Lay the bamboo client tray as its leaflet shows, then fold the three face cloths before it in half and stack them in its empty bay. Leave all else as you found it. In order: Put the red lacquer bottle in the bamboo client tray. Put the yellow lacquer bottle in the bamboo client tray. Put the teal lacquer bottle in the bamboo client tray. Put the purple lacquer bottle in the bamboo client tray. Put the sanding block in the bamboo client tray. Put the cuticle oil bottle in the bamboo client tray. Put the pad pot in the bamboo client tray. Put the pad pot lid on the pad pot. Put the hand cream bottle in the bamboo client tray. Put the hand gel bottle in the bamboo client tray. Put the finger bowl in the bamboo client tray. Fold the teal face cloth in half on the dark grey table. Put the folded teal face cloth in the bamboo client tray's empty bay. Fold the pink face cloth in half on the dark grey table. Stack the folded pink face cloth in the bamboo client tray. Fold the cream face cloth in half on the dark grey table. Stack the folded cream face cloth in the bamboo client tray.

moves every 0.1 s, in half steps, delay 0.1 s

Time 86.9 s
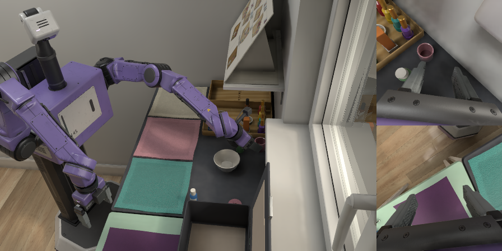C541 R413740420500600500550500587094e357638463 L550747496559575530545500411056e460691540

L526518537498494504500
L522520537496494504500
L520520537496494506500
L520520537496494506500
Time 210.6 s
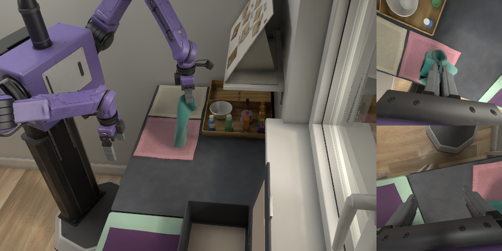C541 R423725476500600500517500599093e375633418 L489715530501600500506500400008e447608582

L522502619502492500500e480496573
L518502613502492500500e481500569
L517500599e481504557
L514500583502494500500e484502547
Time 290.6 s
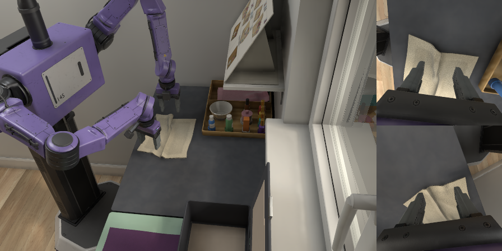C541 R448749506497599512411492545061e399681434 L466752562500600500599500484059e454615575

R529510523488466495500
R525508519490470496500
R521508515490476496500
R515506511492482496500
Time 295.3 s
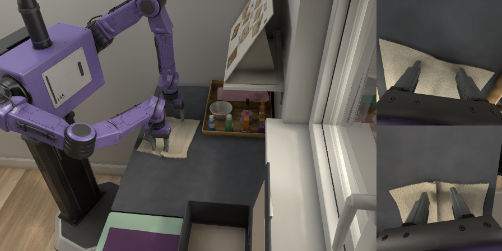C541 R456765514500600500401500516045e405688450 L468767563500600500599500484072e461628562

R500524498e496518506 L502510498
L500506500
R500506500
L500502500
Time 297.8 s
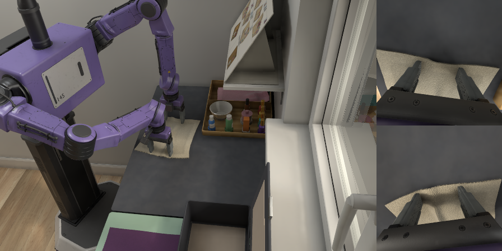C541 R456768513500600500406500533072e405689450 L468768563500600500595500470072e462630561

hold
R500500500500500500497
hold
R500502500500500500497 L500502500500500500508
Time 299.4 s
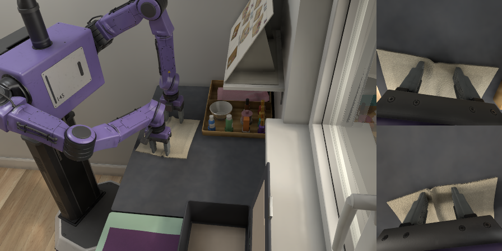C541 R456768513500600500406500533050e405690450 L468768563500600500595500470061e462630561

hold
R500500500500500500497 L500502500500500500508
hold
R500502500500500500497 L502502498500500500508
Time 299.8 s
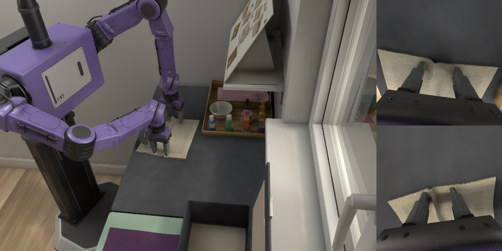C541 R456768513500600500406500533044e405690451 L468768563500600500595500470057e462630560

hold
R502502500500500500497 L500502500498500500508
hold
R500502500500500500497 L500502500500498500508
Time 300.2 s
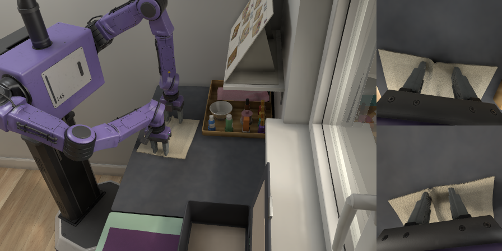C541 R456768513500600500406500533039e405690450 L468768563500600500595500469054e462630561

hold
R500500500500500500497 L502502498500500500508
hold
R502502498500500500497 L500502500500500500508
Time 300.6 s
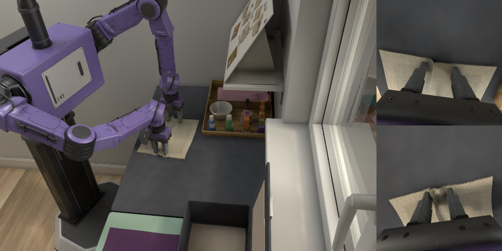C541 R456768513500600500406500533033e405690450 L468768563500600500595500470051e462630561

hold
R500502498500500500497 L500502500500500500508
hold
R500502500498500500497 L502502500500500500508
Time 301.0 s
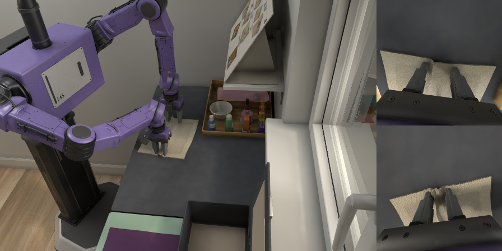C541 R456768513500600500406500533028e405690450 L468768563500600500595500470048e462630561

hold
R500502500500500500497 L502502498500498500508
hold
R502500500500500500497 L500502500500500500508
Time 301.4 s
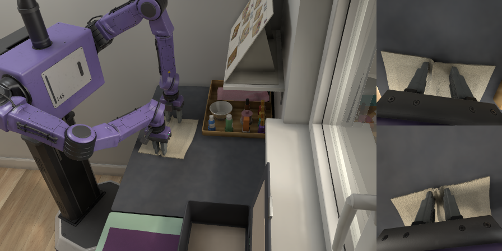C541 R456768513500600500406500533022e405690451 L468768563500600500595500470044e462630561

hold
R500502500500500500497 L500502500500500500508
R500502500
R500502500500500500497 L500502500500500500508
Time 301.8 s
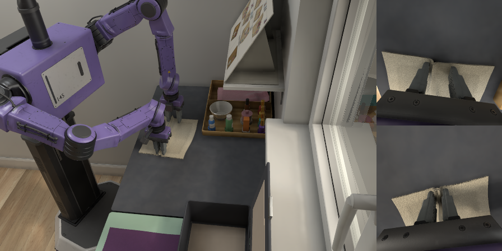C541 R456768513500600500406500533017e405690451 L468768563500600500595500470041e462630561

hold
R500502500500500500497 L500502500500500500508
hold
R500502500500500500497 L500502500500500500508
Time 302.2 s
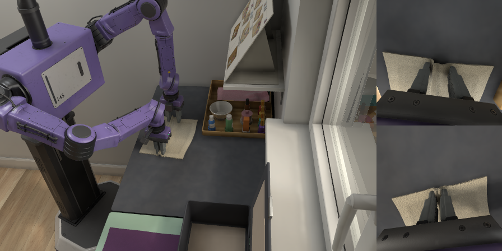C541 R456768513500600500406500533012e405690451 L468768563500600500595500470038e462630561

hold
L502502498500500500508
hold
L502502500498498500508
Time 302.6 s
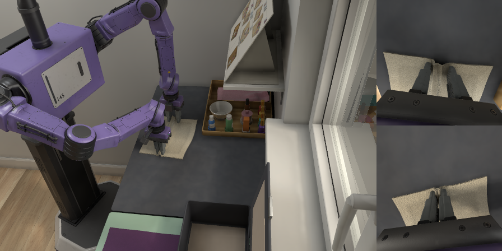C541 R456768513500600500406500533009e405690450 L468768563500600500595500469035e462630561

hold
L500502500500500500508
hold
L500502500500500500508
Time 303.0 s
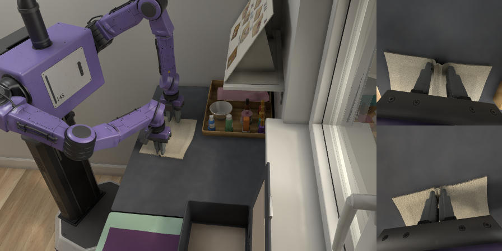C541 R456768513500600500406500533009e405690451 L468768563500600500595500470032e462630561

hold
L500502500500500500508
hold
L500502498500500500508
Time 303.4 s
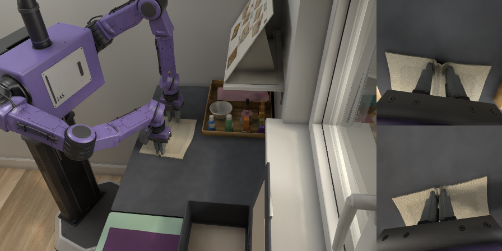C541 R456768513500600500406500533009e405690451 L468768563500600500595500470028e462630561

hold
L500502500500498500508
hold
L500502500500500500508
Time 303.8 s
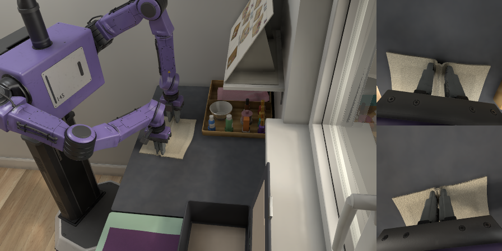C541 R456768513500600500406500533009e405690451 L468768563500600500595500470025e462630561

R502500500500500502497 L502502500500500500504
R502500500500500502504 L502500500500500500504
R500500500500500500504 L502500498500500500504
R500498500 L500498500500500500504
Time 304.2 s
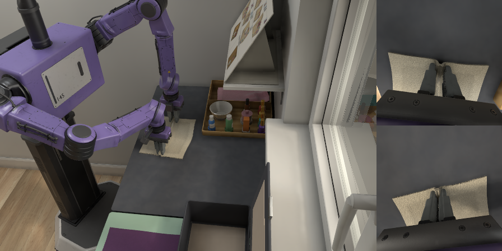C541 R456768513500600500406500533008e405690451 L468768563500600500595500470018e462630561

L500498500500500500504
L500498500500500500504
L500500500500500500504
hold
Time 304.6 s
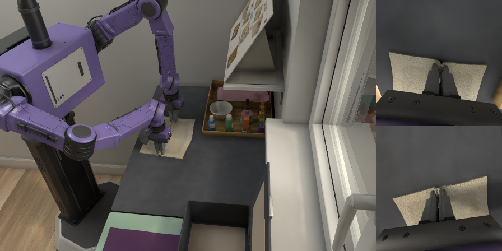C541 R456768513500600500406500533007e405690450 L468768563500600500595500470009e462629561

L500500500500500500504
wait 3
R500494500 L500496500
R500486500 L498488500
R500470500 L498470500
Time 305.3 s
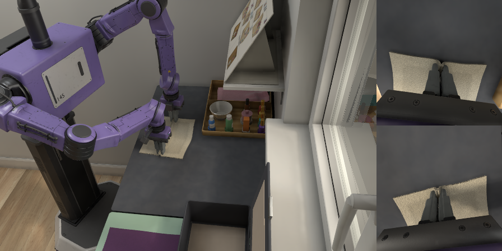C541 R456767513500600500406500533007e405689450 L468768563500600500595500469007e462629561

R498456500e503480488 L498454500
R500438500e505472486 L500438500
R498426502e505468486 L500426500
R492418504502508500500 L508420500502508500500
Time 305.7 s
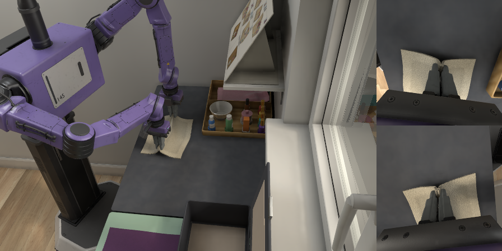C541 R456759513500600500406500533007e405686449 L468759563500600500595500469007e459622569

R484418509506518500500 L518420499506518500500
R479430513508526500500 L526432499508526500500
R477446517510530500500e495472478 L528446497510528500500
R477462519510532500500e497484486 L530460495512532501500
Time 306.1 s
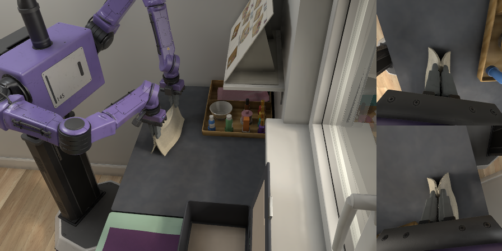C541 R453745515501600503410500543007e406678445 L471745563500600503591501459007e452614587

R475472521512532503500 L532472494512534501500
R475480523512534503500 L532480492512536501500
R475486527512536503500 L533486490512536501500
R474490531512536503500e496498494 L531490487512538503500e516514499
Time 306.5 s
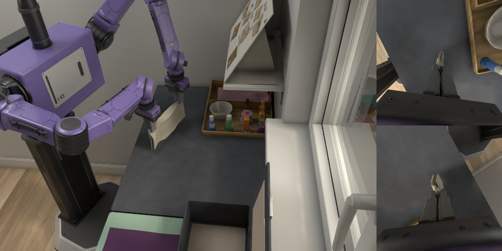C541 R449740519502599510420495560007e405675442 L477740562501599510581505441007e451613591

R476494533514538503500e496502496 L531492485512538503500e516516495
R478496535514538505500e498506496 L531496483514540505500e519518489
R478496537514538505500e500504500 L529496481514540505500e519518481
R480496537514538507500 L527498479514540505500
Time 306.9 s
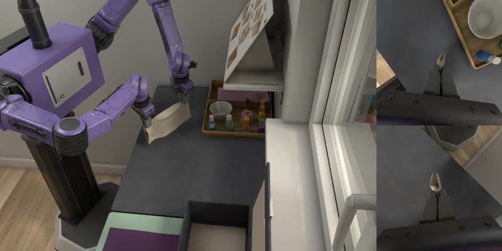C541 R444739525503598517437488577007e405674441 L483739559503598518564512424007e454616590

R482498539516540507500 L525498479514540505500
R484500541516540509500 L523498479514540507500
R486498543516538509500e504510510 L521498477514540509500
R488498543514536509500e504510510 L517500475514538509500
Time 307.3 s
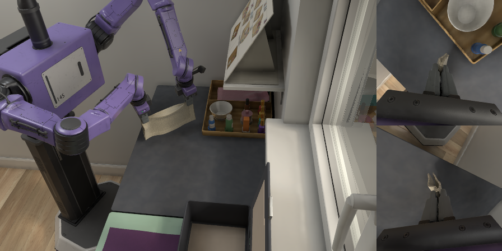C541 R441738532504597525458479588007e405675442 L487738556504597525543521412007e457619586

R490498546514536509500e503514512 L515500475514538509500
R494500544514536509500e505508514 L513500475514536509500
R496500544516536509500e505510516 L511500475513536511500
R498500542513534511500e505508516 L509500474513534511500
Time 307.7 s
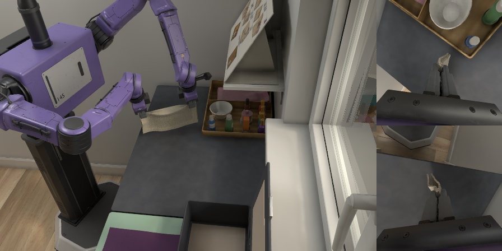C541 R440738540505595532479469593007e406677444 L490738551505594533521531407007e460622580

R498498540513532511500e503512514 L507500476513534511500
R500500538513530511500e505512518 L503500478511530511500
R502500536514530509500 L503500478511530511500
R504500534512528509500 L501498478511528511500
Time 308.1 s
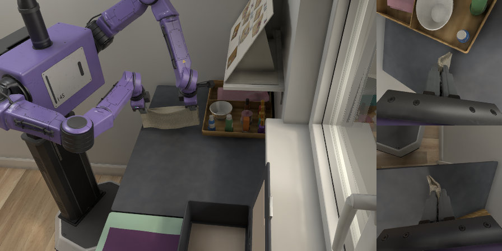C541 R440738547506592539500461592007e407678447 L491739547506592539500539408007e462625575

R505498530512524509500 L501500482512526509500
R503498520508516506500 L499500488
hold
L500498498500502502500
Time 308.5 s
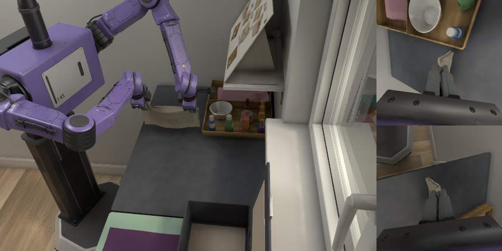C541 R440738552507590543514456589007e408679450 L492739544508590543486544411007e463627571

R500500502 L500498500
hold
hold
hold
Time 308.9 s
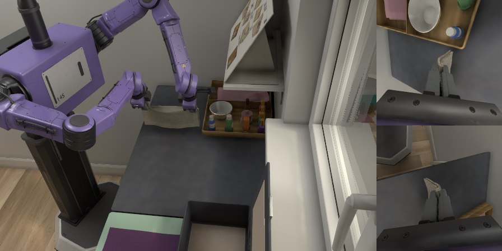C541 R440738552507590543514456589007e408679450 L492738544507590543485543411007e463627571

hold
hold
hold
hold
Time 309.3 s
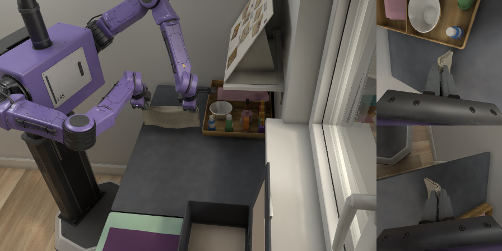C541 R440738552507590543514456589007e408679450 L492738544507590543485543411007e463627571

hold
hold
hold
hold
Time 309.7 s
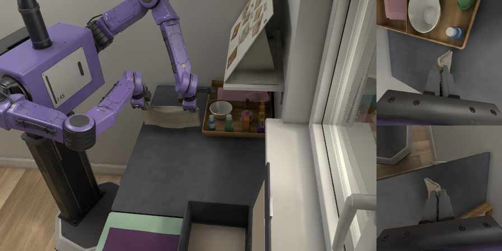C541 R440738552507590543514456589007e408679450 L492738544507590543485543411007e463627571

hold
hold
hold
hold
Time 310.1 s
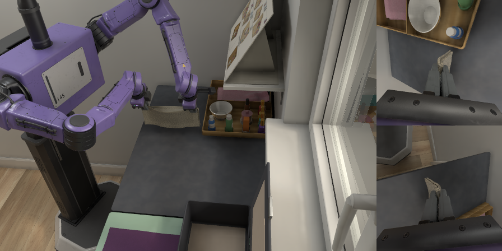C541 R440738552507590543514456589007e408679450 L492738544507590543485543411007e463627571

hold
hold
hold
R498504490506502500500 L496506490506502500500
R495510478512502499500 L495510478514502499500
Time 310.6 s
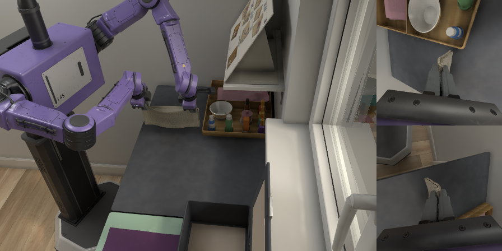C541 R440738552507590543514456589007e408679450 L492738544507590543485544411007e463627571

R494518462520502497500e463542438 L494518462522502497500
R490522449526500497500e448556425 L492522450526500495500
R491530443530500495500 L491530443528500495500
R489538441530500495500 L489536441528500495500
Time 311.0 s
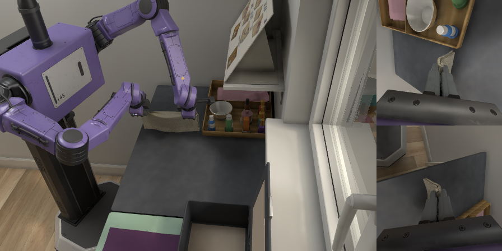C541 R439741545509584554514445583007e402685441 L491742537509583554486555418007e462631559

R489544439528500495500 L489544439526502495500
R489546439526500495500e419556442 L489546439526502495500
R489546439524500497500e420550452 L489546439522500495500
R489546443520500497500e428544462 L489546441520500495500
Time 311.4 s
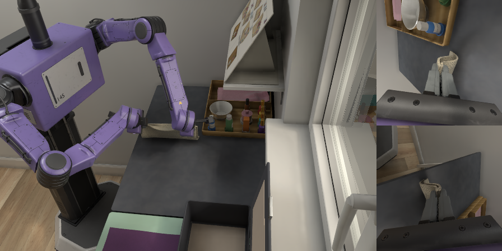C541 R438749534511573567512432572007e389695428 L489749526511573568487569428007e459644541

R491544445516500497500e437534471 L489544445516500497500
R490544449512500497500e445528477 L490544449512502497500
R492542452510500498500e451522482 L492542452508502498500
R492540454508500498500e457520486 L492540454508502498500e473588477
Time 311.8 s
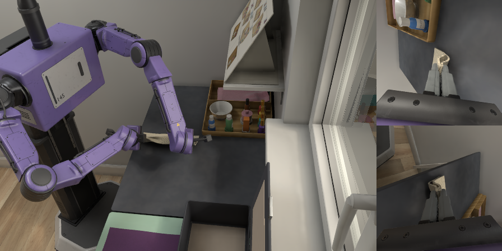C541 R436757524512566574511425565007e377702422 L487758516512566574489575435007e454661530

R494532462e464518490 L494534462e479582487
R495526472506500500500e472514495 L495526472504500498500e482568493
R497514484e484508497 L499514486
Re492504500
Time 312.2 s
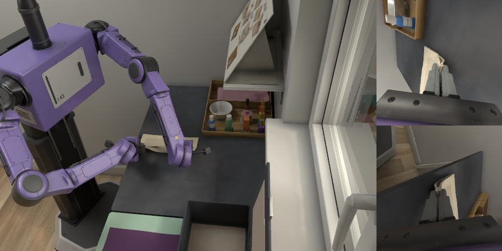C541 R435763518512563576510422562007e370705420 L486763509513563576489577438007e450676527

hold
L498498500502500500500
hold
hold
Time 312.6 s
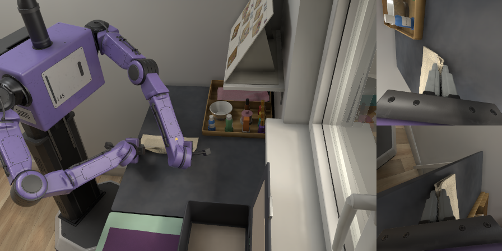C541 R435763517512563577510422562007e369705420 L486764509513563576489578438007e449677526

L500500500
hold
hold
R500500500500500498516 L500500502500500500516
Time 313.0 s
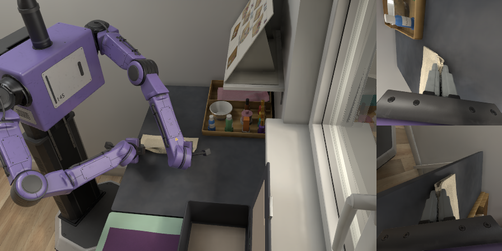C541 R435763517512563577510422562007e369705420 L486764509513563577489578438007e449678526

hold
hold
hold
hold
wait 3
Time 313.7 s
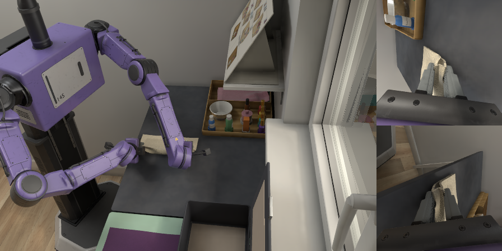C541 R435764517513563577510422562023e369705420 L486764509513563577489578438023e449678526

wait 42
R498498498 L500498498
R496492492498500502500 L498494492496500500500
R497484482496500502500 L497488488492500502500
R495478476 L497484484488500501500
R495476474494500500500 L497482484488500501500
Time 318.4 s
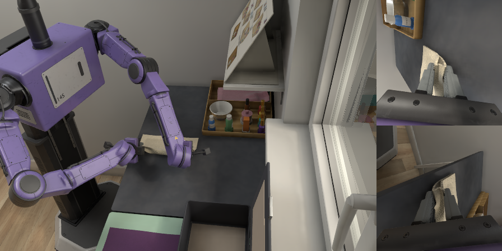C541 R434762515513564576510423563023e369704419 L486762508513565575489576436023e449676526

R491474470492500502500 L499482486488500501500
R490466465490500502500 L499484488488500503500
R486454451486500503500e483458469 L498482490486498503500
R483444439482498503500e478448465 L498478494484500503500
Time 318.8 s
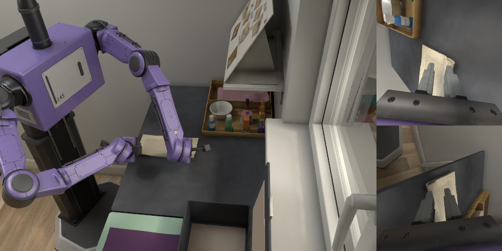C541 R433756509512568572511426567023e367699415 L485759505512571569488570430023e451670527

R481434431478498505500e476438463 L500470500480500503500
R479434431478500505500e474436465 L500466504476500505500
R481440439480500503500 L502464506474500505500
R485450447484500503500 L500468506476500505500
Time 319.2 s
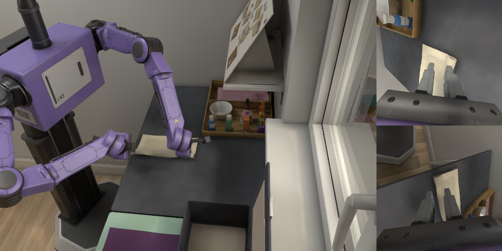C541 R429745497511577563512436576023e363689408 L485754505510580559487560421023e455659532

R488460459488500503500 L500472504482500503500
R491472472492498504500 L500480502486498503500
R495486484494498502500
R498494494 L500496500
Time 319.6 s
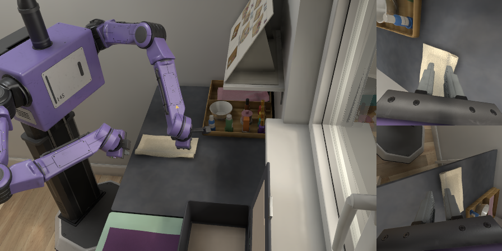C541 R427738490509581557513442580023e359681405 L485750505508586550486550415023e459649538

L500500500500500500500
hold
hold
hold
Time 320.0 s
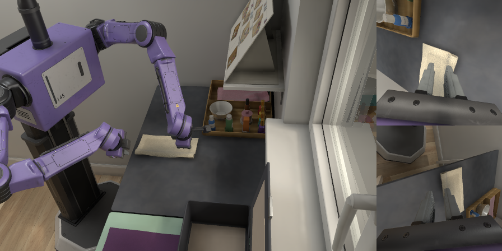C541 R427738490509582556513443581023e359680405 L485749505508587549486550415023e459648539

L498502504498500502500
L498506508492500506500e504488510
L495510514483500511500e503474516
L495514522475502515500e503460524
L497516528467502514500e504452534
